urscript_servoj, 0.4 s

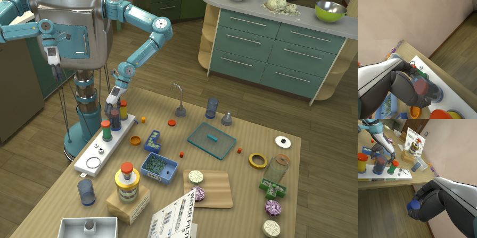R joints 84 18 -85 125 47 -95 86, 376 12 280, 0 0 -100, 96 28 0, 23, tips 15 25 124, 21 63 125, 4 63 125. L joints 91 65 -116 108 57 -32 36, 469 288 151, -1 0 -100, -90 43 1, 64, tips 15 -7 124, 21 -86 125, 4 -86 125. Torso joints 438. Base. Camera 1531 534 1146, -72 6 -69, -1 100 9
servoj([1.4649, 0.3096, -1.4855, 2.1747, 0.8252, -1.6636, 1.5050]) # right
rq_move(195) # right
set_thumb([0.015, 0.025, 0.124]) # right
set_index([0.021, 0.063, 0.125]) # right
set_middle([0.004, 0.063, 0.125]) # right
servoj([1.5899, 1.1290, -2.0242, 1.8806, 0.9998, -0.5522, 0.6363]) # left
rq_move(84) # left
set_thumb([0.015, -0.007, 0.124]) # left
set_index([0.021, -0.086, 0.125]) # left
set_middle([0.004, -0.086, 0.125]) # left
set_torso([0.438])
set_base([0.000, 0.000, 0.0000])

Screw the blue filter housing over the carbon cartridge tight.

servoj([1.4654, 0.3109, -1.4843, 2.1748, 0.8266, -1.6632, 1.5039]) # right
rq_move(235) # right
set_thumb([0.017, 0.040, 0.120]) # right
set_index([0.021, 0.052, 0.121]) # right
set_middle([0.004, 0.059, 0.124]) # right
servoj([1.4452, 1.0174, -1.8548, 1.9957, 0.6109, -1.1516, 1.5893]) # left
set_thumb([0.016, -0.007, 0.124]) # left
set_base([0.000, 0.000, -0.0001])
